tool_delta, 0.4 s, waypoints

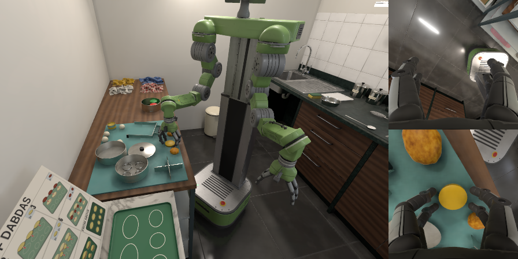R -126 684 915, 0 100 0, 93 0 -36, 63, tips 18 -40 147, 18 40 147, -18 40 146, -18 -40 147. L 361 625 526, 0 100 0, -74 0 68, 126, tips 18 74 147, 18 -74 147, -18 -74 147, -18 74 147. Base. Camera 708, 2 54 84, 100 -3 0

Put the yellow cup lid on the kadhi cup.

R501500501500500500496t500505500i500496500m500496500r500504500 B500500500
